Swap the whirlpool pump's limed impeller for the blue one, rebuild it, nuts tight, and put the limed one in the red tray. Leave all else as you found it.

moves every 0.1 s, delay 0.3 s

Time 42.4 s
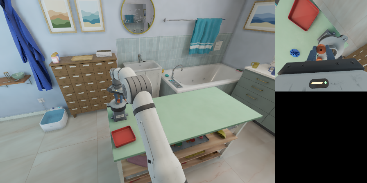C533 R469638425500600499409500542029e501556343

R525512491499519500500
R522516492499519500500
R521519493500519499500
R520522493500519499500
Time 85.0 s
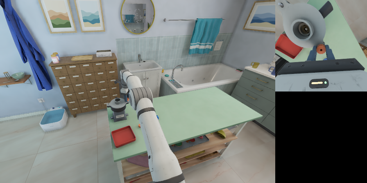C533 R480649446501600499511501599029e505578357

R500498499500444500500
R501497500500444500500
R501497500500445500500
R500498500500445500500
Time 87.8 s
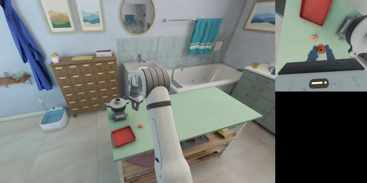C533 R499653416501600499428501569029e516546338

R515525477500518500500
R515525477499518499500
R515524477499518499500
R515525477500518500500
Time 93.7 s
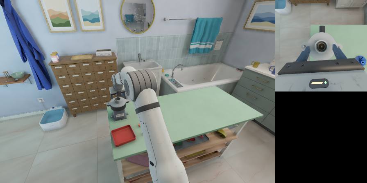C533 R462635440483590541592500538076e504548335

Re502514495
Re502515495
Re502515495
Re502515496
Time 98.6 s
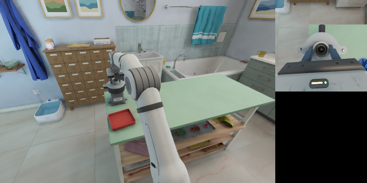C533 R461603442484590541592500538052e505543332

R516478498500505500500
R532484494500506500500
R546493492500507500500
R552499491500507500500
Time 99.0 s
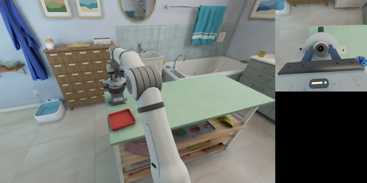C533 R463595442485590541594500535052e506543331

R553503491500507500500
R553506490500508499500
R553508490500508499500
R552511491500508500500
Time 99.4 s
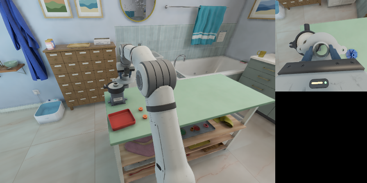C533 R483593439488590543597500526052e514536325

R552514491499508500500
R551517491499508499500
R549520491500507499500
R549521491500507500500
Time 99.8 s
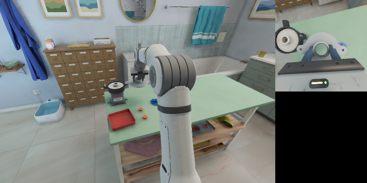C533 R509598434494590544599500512052e524529317

R549521491500508500500
R548521492500508500500
R548521492500507499500
R549522491500507499500
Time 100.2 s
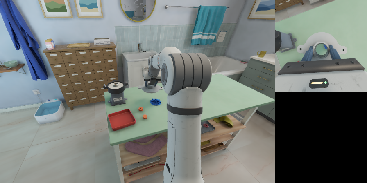C533 R530607430499590544600500501052e531528315

R549522491500508500500
R549522491500508500500
R549522491500507499500
R548522491500507499500
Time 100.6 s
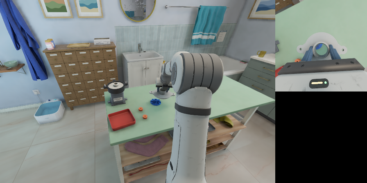C533 R549616427504590544600500491052e535528315

R546523492500508500500
R535528494500508500500
R522533496500507500500
R510530497500505499500
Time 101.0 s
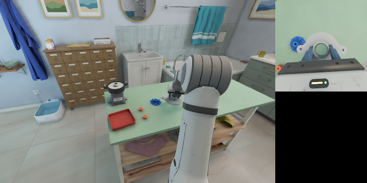C533 R570626423509590543598500480052e543530317

R503523499500503499500
R500516500
R499511500
R500505499
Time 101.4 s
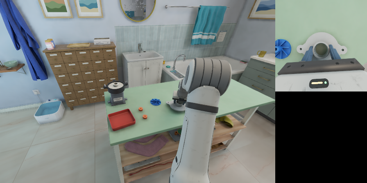C533 R579639422513590542596499471052e547534322

R500503499
hold
hold
R500503500500501500524
hold
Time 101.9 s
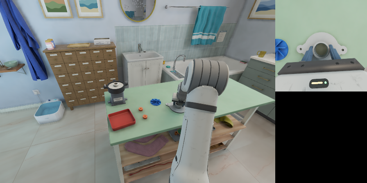C533 R579642422513590542596500471052e548535325

hold
hold
hold
hold
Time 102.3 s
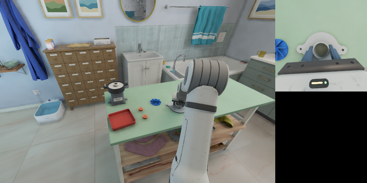C533 R579643422513590542595500470057e548535325

hold
R500500500
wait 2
R499490498500499500487
R497479496
R490468495500497500500
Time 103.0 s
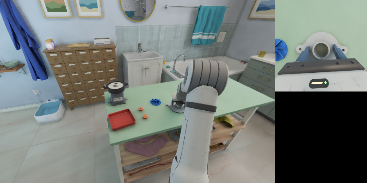C533 R579643422514590542595500470076e548536325

R481464497499494500500
R467467501499492500500
R456474506500492500500
R450478509500492500500
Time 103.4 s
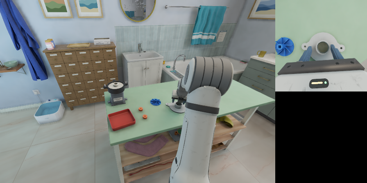C533 R576633420512590542597499474063e546532320

R450478509500492501500
R450477509500492501500
R450477509500492500500
R450477509500492500500
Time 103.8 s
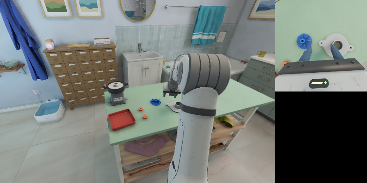C533 R554620423506590543599499487063e538528314

R451478508500492501500
R451478508500492501500
R450478508500492500500
R449479509499492500500
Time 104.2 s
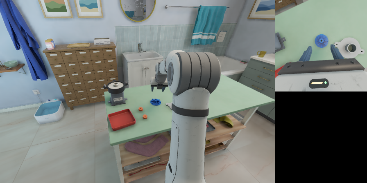C533 R535611427502590544600499498063e532527313

R449480509499492501500
R449483509500491501500
R448486509501491500500
R447489509500492500500
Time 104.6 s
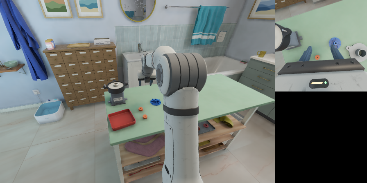C533 R513602430497590543600499509063e526528315

R446492509500492501500
R446495509500492501500
R446498509500492500500
R450502509500492500500
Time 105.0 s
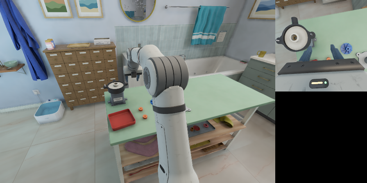C533 R489596434491590542598500522063e519531319

R458506509500493501500
R473511507500495501500
R487513504500496500500
R496509502
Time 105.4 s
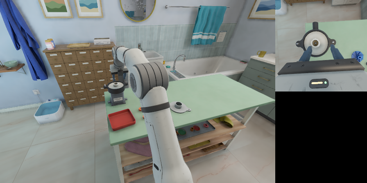C533 R467596438486591540594500533063e509538327

hold
hold
hold
hold
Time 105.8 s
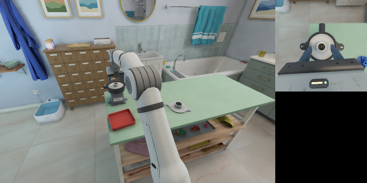C533 R461600440484591539593500538063e505542331

R500506502
R500512504
R500514504
R500513503
R499511502
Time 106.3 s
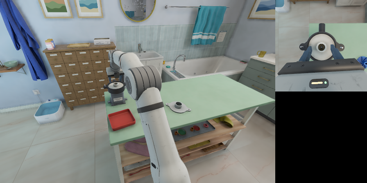C533 R461603441484591539593500538063e505543331

R499510502
hold
R500501500
hold
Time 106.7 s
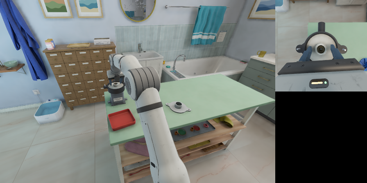C533 R461608442484591539593500538063e505545333

hold
R500500500500500500495
hold
hold
R500499500501500500495
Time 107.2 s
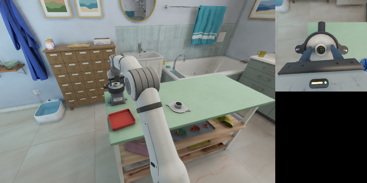C533 R461608442484591539593500538063e505545333

hold
R500499499500500500495
hold
R501500500500500500495
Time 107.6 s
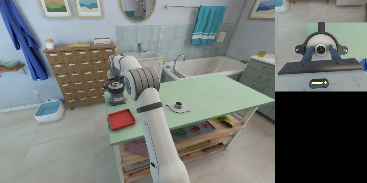C533 R461608442484590540593500538053e505544333

hold
R500500500500500500495
hold
R500500500500500500495
